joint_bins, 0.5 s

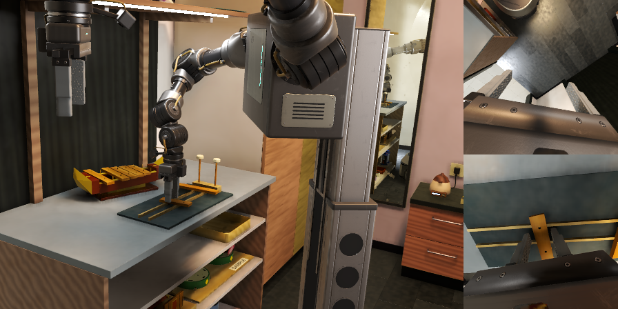R joints 69 60 -118 117 -51 -29 -13, 323 -385 42, 1 0 -100, -46 -89 0, 41. L joints -38 138 44 102 -75 34 139, 497 393 467, 0 0 -100, 0 100 0, 110. Torso joints 777. Base. Camera 351 1194 588, -14 -96 -24, -99 13 5

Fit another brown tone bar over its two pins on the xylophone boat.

126 127 128 125 130 128 126 2 128 128 128 128 128 128 128 255 128 128 128 128
